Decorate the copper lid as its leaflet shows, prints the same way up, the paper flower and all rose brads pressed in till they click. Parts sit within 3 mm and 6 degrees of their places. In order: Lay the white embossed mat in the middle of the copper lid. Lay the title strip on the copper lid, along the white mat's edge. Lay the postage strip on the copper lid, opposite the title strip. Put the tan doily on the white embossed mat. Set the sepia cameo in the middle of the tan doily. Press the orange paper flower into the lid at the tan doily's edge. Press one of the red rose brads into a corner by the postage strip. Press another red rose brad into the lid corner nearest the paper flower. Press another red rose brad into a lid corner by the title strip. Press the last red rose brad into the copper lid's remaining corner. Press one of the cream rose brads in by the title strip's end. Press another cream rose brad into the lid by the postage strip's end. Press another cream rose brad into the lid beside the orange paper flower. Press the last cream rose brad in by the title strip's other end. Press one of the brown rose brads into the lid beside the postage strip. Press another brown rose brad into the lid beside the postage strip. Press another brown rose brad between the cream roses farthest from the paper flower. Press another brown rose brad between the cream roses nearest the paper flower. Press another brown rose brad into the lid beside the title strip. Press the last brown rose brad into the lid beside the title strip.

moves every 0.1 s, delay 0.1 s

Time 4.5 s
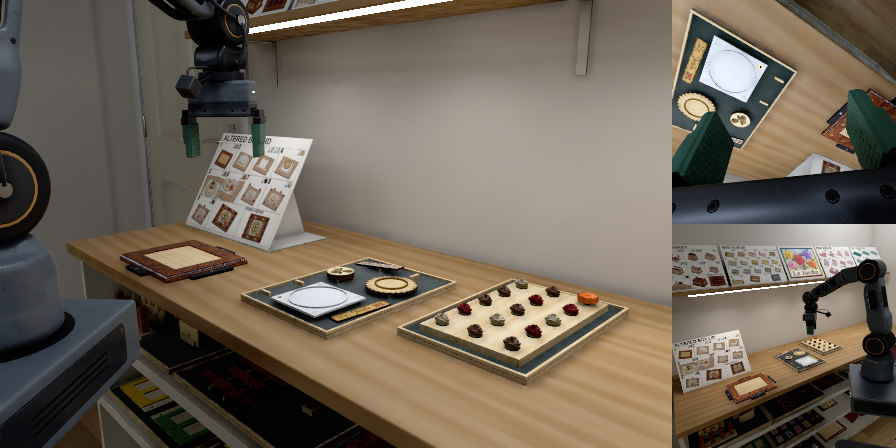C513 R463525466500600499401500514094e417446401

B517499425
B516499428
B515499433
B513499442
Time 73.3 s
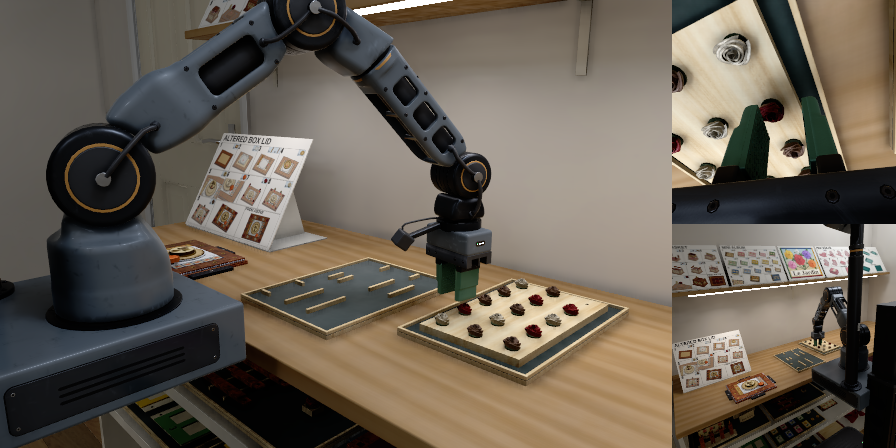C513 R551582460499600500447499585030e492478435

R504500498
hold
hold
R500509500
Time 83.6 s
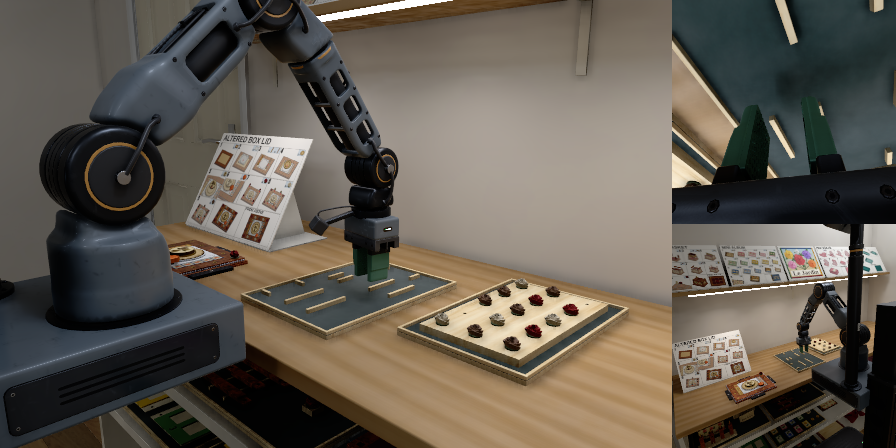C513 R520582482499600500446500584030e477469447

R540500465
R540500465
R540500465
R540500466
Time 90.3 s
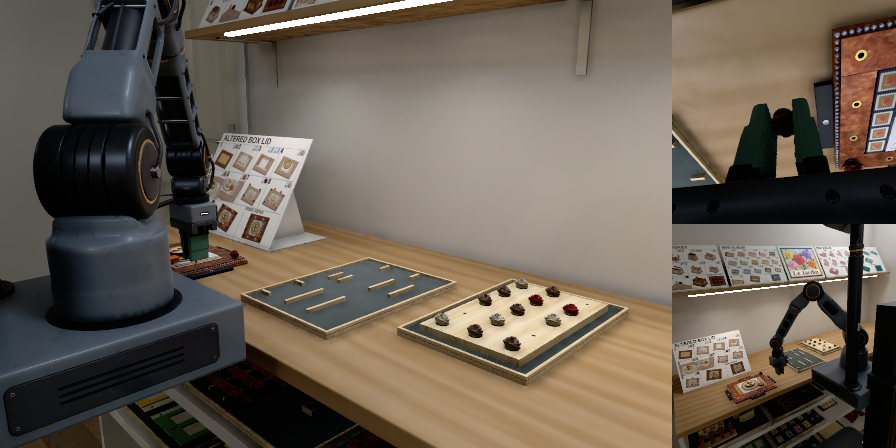C513 R425581516500600499433501574017e429465463

R467505520500499500500
R478508514500499500500
R488511508
R496508503
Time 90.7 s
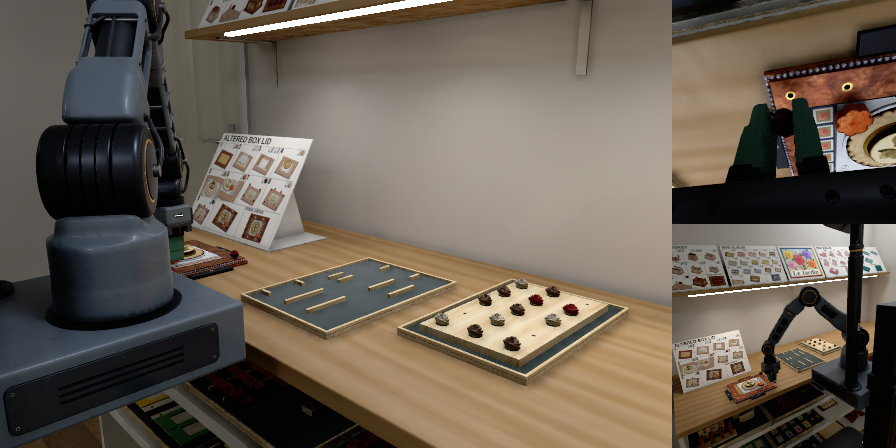C513 R415585522501600499432501574017e424470468

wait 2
R500499500
hold
R500500500
R500502500
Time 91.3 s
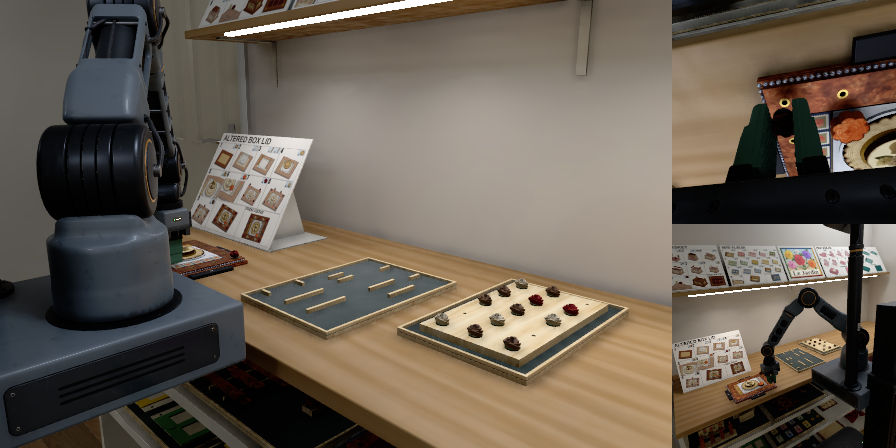C513 R415585522500600499432501574017e423470468

R500506500
R500508500
R500506500
R500506500
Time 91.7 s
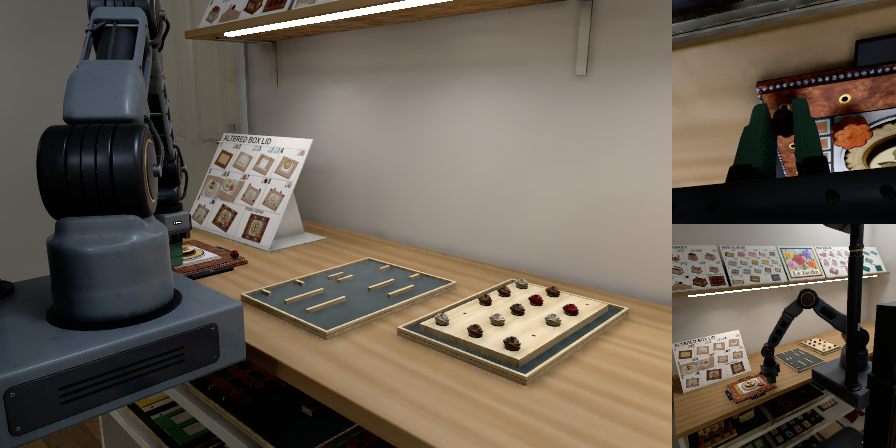C513 R415588522500600499432501574017e423472470

R500509500
R500509500
hold
hold
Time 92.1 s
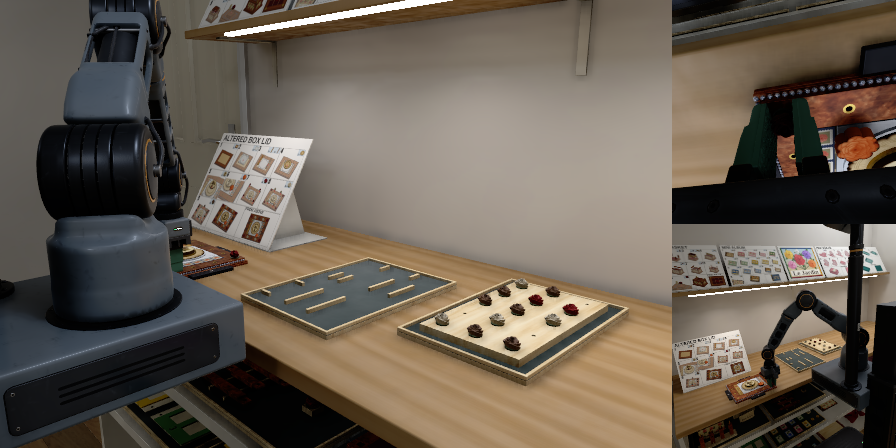C513 R415590522500600499432501574017e423473471

hold
R500502500500500500490
hold
hold
hold
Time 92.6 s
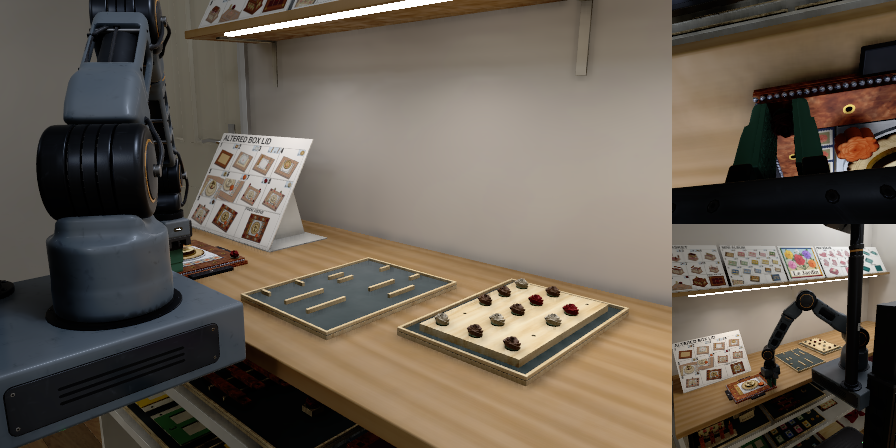C513 R415590522500600500432500574016e423473471

hold
R500502500499500500492
hold
R500502500500500500500
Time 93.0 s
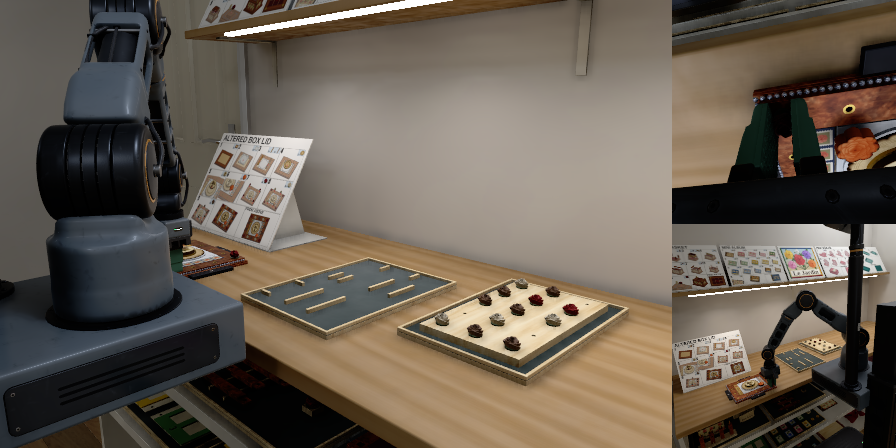C513 R415590522500600499432501574015e423473471

hold
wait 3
R500506500
R500509500
R500510500
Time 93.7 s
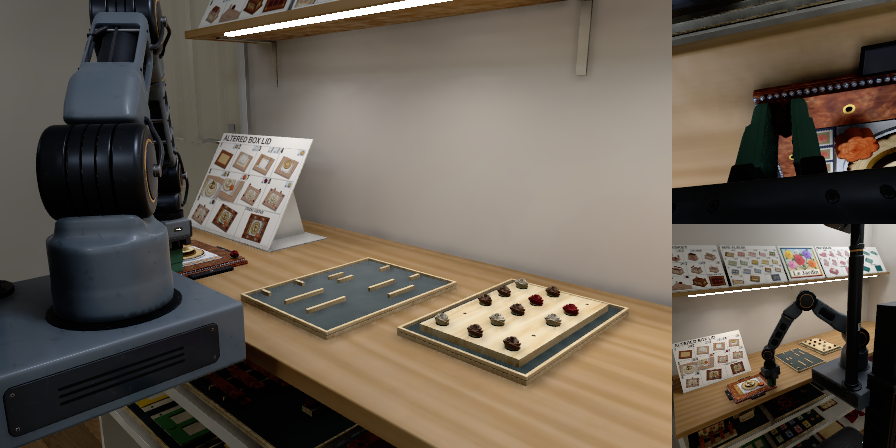C513 R415590522500600500432500574015e423473471

hold
hold
R500512500
R500513500
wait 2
R500507500
R500502500499500500515
R500501500
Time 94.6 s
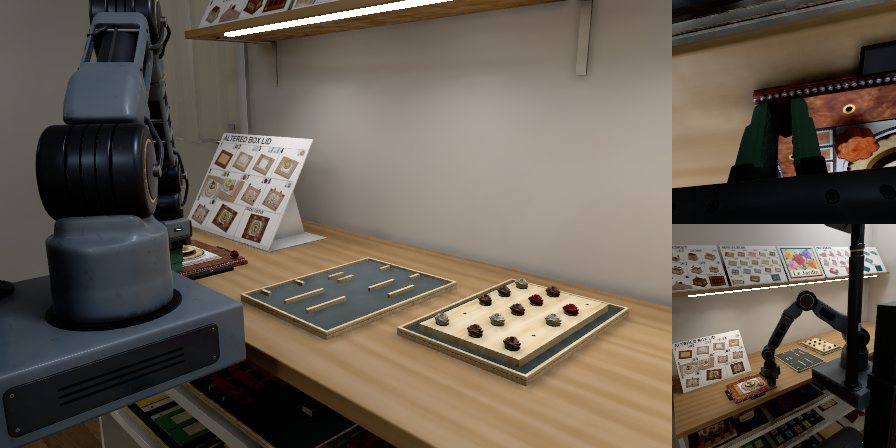C513 R415590522500600499432501574015e423473471

hold
hold
hold
hold
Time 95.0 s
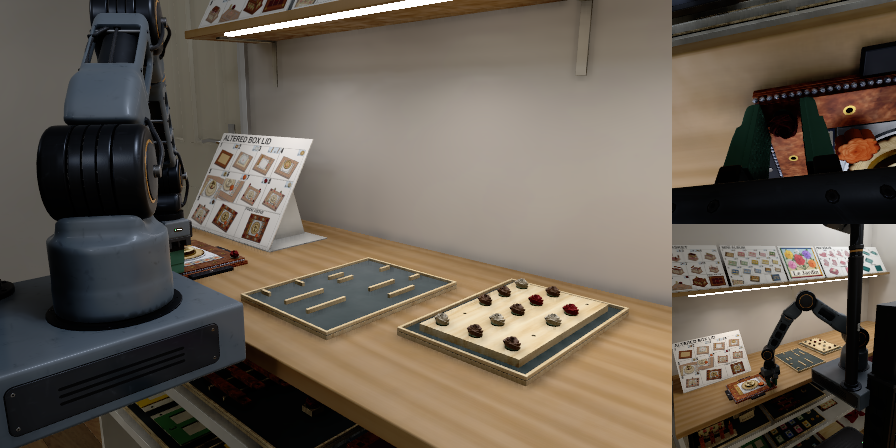C513 R415591522500600499432501574030e423473471

R500498499
R500490499
R502482499
R514481496501500500500
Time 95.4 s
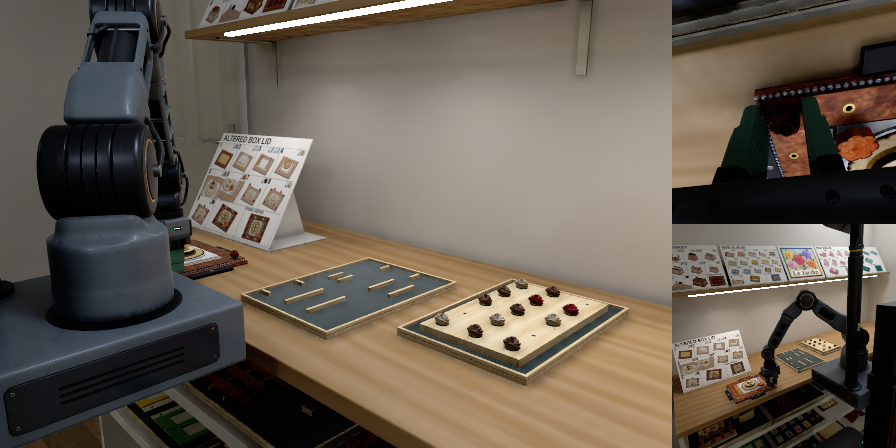C513 R415586522500600499432501574030e423471469

R528486491501500499500
R541492487501500498500
R549497485501500498500
R553500484501500498500
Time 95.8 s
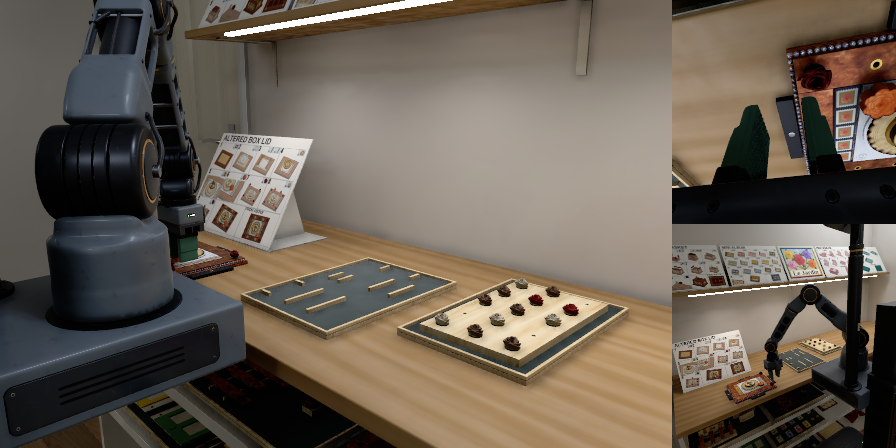C513 R431582517502600501432501574030e431465464

R553500484502500498500
R553499483502500498500
R554499483502500498500
R554500484501500497500
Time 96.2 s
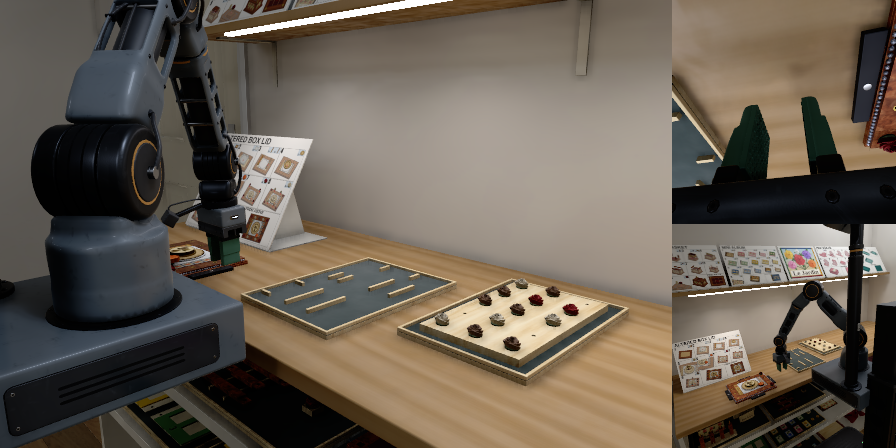C513 R454582510504600504432500574030e442463460

R553500484501500497500
R553500484502500498500
R554500483502500498500
R554500483501500497500
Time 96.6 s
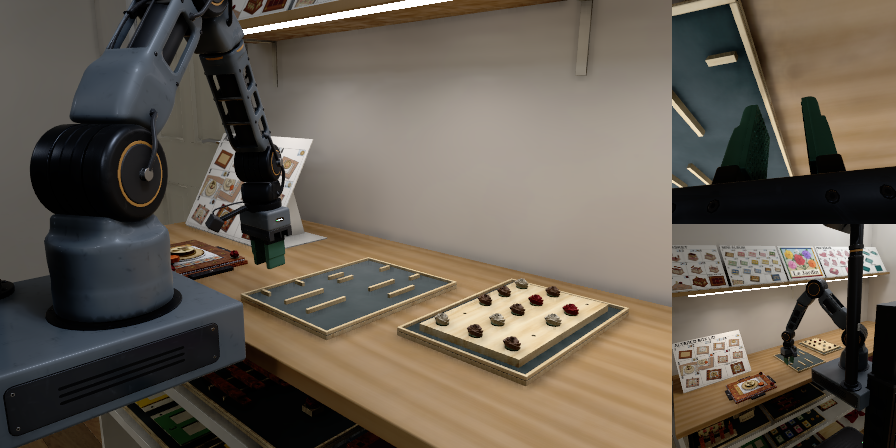C513 R474582504506600506432500573030e453462456

R553499484501500497500
R554500484501500498500
R554500484502500498500
R554500484502500497500
